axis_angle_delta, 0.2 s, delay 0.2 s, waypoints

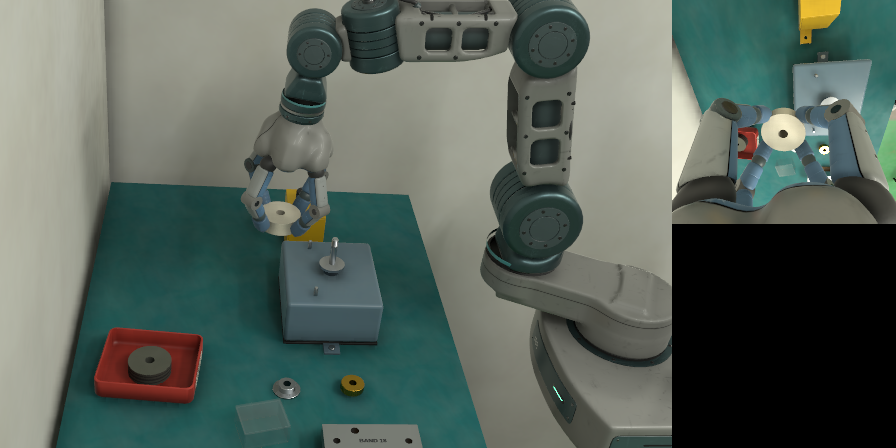R 566 -103 178, 8 -2 -100, -65 76 -7, 50, tips 0 -35 156, 34 0 157, 0 34 157, -35 0 157. Base. Camera 681 956 870, -15 -82 -55, -99 11 11

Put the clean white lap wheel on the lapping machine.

position: -7.4 -0.2 -0.7; rotation: -0.05 0.94 -0.32 0.6; gripper: 3.6; thumb: 0.0 1.8 -0.7; index: -3.1 0.0 -1.5; middle: 0.0 -3.1 -1.5; ring: 3.0 0.0 -1.4
base: 0.1 0.0 0.0
